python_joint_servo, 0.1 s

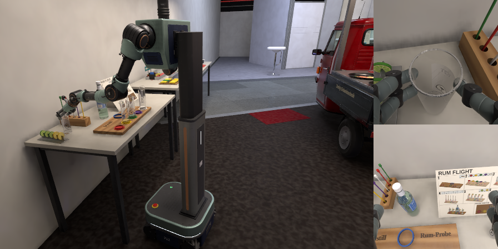R joints 31 24 127 33 -102 99, 580 -260 1296, 75 18 -64, 22 -97 -1, 126, tips 0 -76 145, 12 74 147, -12 74 147. L joints 24 4 62 7 -36 86, 721 265 931, 76 -1 -64, -2 -100 0, 44, tips 0 31 145, 12 -30 146, -12 -30 146. Torso joints 867. Base. Camera -664 1176 1430, 42 -83 -38, -90 -44 -2
right.servo_j([0.536, 0.417, 2.211, 0.583, -1.787, 1.723])
right.gripper.move(0.126)
right.move_thumb(0.000, -0.076, 0.145)
right.move_index(0.012, 0.074, 0.147)
right.move_middle(-0.012, 0.074, 0.147)
left.servo_j([0.416, 0.062, 1.082, 0.119, -0.628, 1.492])
left.gripper.move(0.044)
left.move_thumb(0.000, 0.031, 0.145)
left.move_index(0.012, -0.030, 0.146)
left.move_middle(-0.012, -0.030, 0.146)
torso.move(0.867)
base.move(0.000, 0.000, 0.000)

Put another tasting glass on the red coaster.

right.servo_j([0.535, 0.420, 2.214, 0.586, -1.786, 1.726])
left.servo_j([0.399, 0.063, 1.161, 0.125, -0.688, 1.485])
left.gripper.move(0.029)
left.move_thumb(0.000, 0.015, 0.141)
left.move_index(0.012, -0.017, 0.143)
left.move_middle(-0.012, -0.016, 0.143)
